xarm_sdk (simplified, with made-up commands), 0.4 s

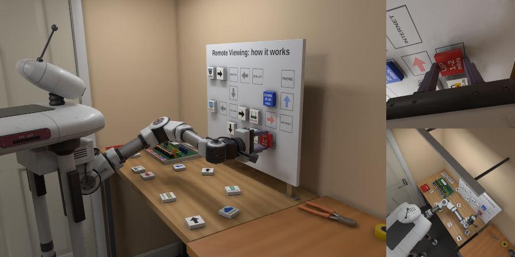R 677 -529 202, 98 -20 0, 0 0 -100, 49. Base. Camera -317 -1136 523, 70 68 -23, 69 -72 -3
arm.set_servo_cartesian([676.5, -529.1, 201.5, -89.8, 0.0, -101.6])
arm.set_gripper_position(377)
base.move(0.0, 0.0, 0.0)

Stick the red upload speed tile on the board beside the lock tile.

arm.set_servo_cartesian([681.3, -530.1, 202.8, -90.0, 0.0, -101.6])
arm.set_gripper_position(493)
base.move(-0.2, 0.1, 0.0)
